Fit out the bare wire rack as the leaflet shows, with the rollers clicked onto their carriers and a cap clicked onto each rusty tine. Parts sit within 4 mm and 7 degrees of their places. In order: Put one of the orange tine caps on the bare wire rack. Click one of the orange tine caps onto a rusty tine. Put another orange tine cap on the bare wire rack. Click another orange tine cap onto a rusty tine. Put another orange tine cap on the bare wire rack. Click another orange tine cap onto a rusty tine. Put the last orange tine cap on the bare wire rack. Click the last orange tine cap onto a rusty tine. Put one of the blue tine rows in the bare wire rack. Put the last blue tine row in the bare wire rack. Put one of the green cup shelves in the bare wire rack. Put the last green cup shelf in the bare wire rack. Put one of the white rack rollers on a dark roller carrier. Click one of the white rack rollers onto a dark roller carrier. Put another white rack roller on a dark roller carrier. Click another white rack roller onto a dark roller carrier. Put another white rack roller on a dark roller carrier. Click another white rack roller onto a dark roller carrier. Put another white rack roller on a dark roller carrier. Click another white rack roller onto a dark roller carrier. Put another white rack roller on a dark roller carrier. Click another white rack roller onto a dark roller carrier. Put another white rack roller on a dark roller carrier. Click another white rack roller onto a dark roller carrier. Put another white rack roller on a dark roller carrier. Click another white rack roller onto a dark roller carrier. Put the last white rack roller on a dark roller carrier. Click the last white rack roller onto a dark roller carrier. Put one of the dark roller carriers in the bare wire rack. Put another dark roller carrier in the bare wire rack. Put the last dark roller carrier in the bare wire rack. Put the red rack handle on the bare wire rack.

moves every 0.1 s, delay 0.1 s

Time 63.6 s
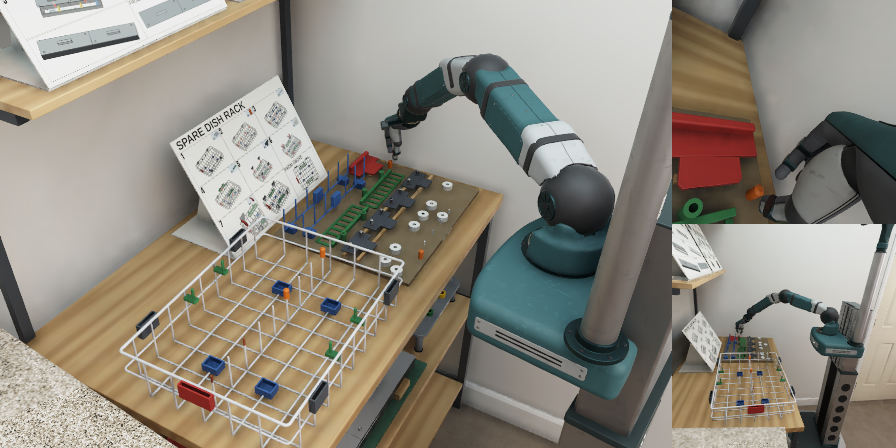C537 R537738654500600500472500596011t515529624i515566626m507544574e570640555

R497518499
R499512500
R500504500501500500500
R500500500
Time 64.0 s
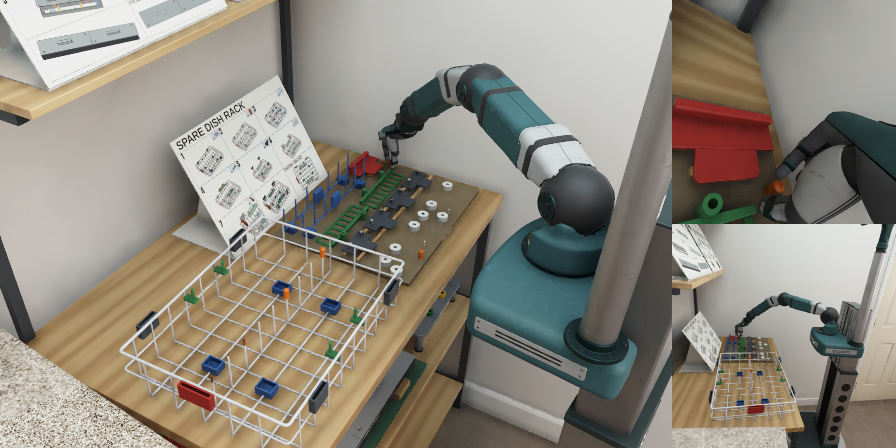C537 R535744654500600500471500596011t515529624i515566626m507544574e569645555

hold
Rt500504500i501493499
hold
Rt500504500i501494500
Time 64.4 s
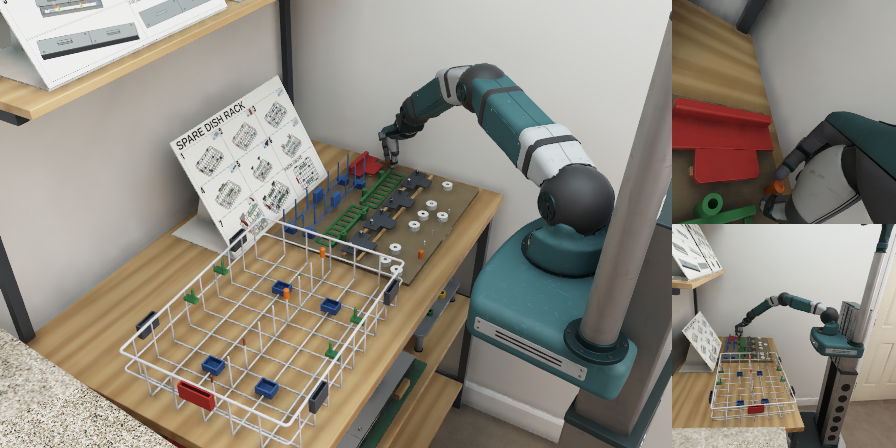C537 R535744654500600500471499596007t515530624i515562625m507544574e569645555

Rt500504500i500496500
Ri500496500
Rt500504500i501495500
Rt500502499i500497499m499500499
